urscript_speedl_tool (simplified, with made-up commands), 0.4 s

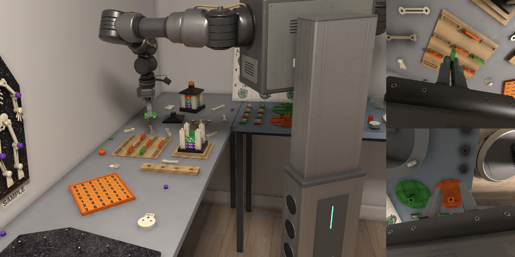R 551 465 1661, -1 100 0, -4 0 -100, 34. L -207 513 1496, -1 100 1, 2 1 -100, 5. Base. Camera 655, -2 37 93, 100 5 0

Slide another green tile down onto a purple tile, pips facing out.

right: speedl(in_tool([0.000, 0.000, 0.000, 0.00, 0.00, 0.00]), a=5)
right: rq_move(175)
left: speedl(in_tool([0.146, 0.069, 0.000, 0.00, -0.01, 1.79]), a=5)
left: rq_move(254)
set_base([0.000, 0.000, 0.000])
